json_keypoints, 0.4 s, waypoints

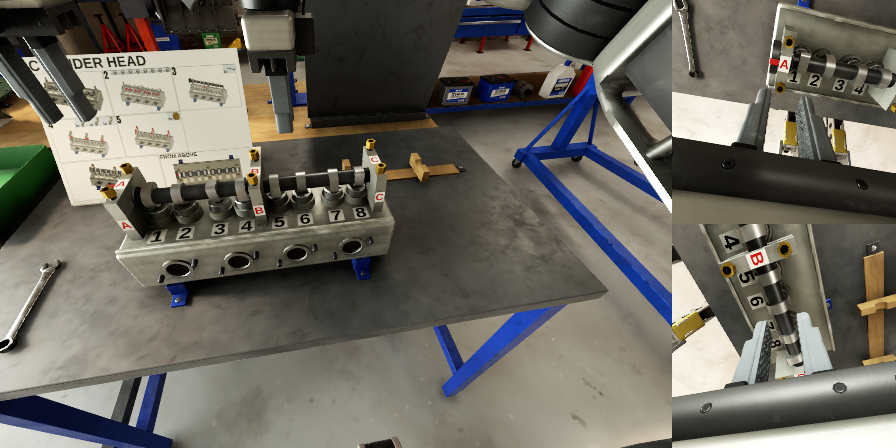R 494 -4 261, -1 0 -100, 100 -8 -1, 26. L 474 237 298, 0 0 -100, -3 -100 0, 25. Base. Head -9 46. Camera 119 -13 433, 68 -11 -72, -16 -99 0
{"right": {"points": [494.8, -3.9, 380.6, 471.1, -1.8, 260.8, 516.5, -5.3, 260.4]}, "left": {"points": [473.6, 237.5, 417.9, 473.1, 214.7, 297.9, 474.5, 260.2, 297.8]}, "base": [0.0, 0.0, 0.000], "head": [-0.161, 0.804]}

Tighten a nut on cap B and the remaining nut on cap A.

{"right": {"points": [507.8, 35.0, 372.0, 488.8, 21.4, 252.1, 524.7, 49.4, 251.9]}, "left": {"points": [457.1, 237.6, 406.0, 472.3, 220.5, 286.0, 442.6, 255.0, 286.0]}, "base": [-0.1, 0.0, 0.000]}
